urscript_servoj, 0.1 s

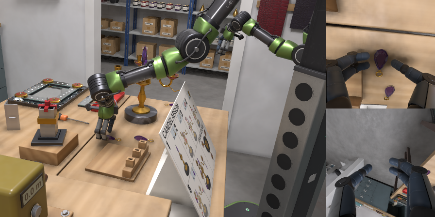R joints -19 -2 115 -38 -63 -125, 565 -138 255, 41 2 -91, -80 49 -35, 38, tips 0 -28 146, 12 27 146, -12 27 146. L joints 67 26 44 36 -88 59, 327 636 14, 0 0 -100, 70 -72 0, 42, tips 0 30 130, 12 -29 131, -12 -29 131. Torso joints 774. Base. Camera -645 1080 602, 74 -54 -39, -55 -83 9
servoj([-0.3232, -0.0387, 2.0027, -0.6636, -1.1037, -2.1895]) # right
rq_move(178) # right
set_thumb([0.000, -0.028, 0.146]) # right
set_index([0.012, 0.027, 0.146]) # right
set_middle([-0.012, 0.027, 0.146]) # right
servoj([1.1707, 0.4491, 0.7614, 0.6349, -1.5322, 1.0358]) # left
rq_move(170) # left
set_thumb([0.000, 0.030, 0.130]) # left
set_index([0.012, -0.029, 0.131]) # left
set_middle([-0.012, -0.029, 0.131]) # left
set_torso([0.774])
set_base([0.000, 0.000, 0.0000])

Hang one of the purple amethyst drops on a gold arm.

rq_move(179) # right
set_thumb([0.000, -0.027, 0.146]) # right
servoj([1.1701, 0.4769, 0.6779, 0.6368, -1.4868, 1.0015]) # left
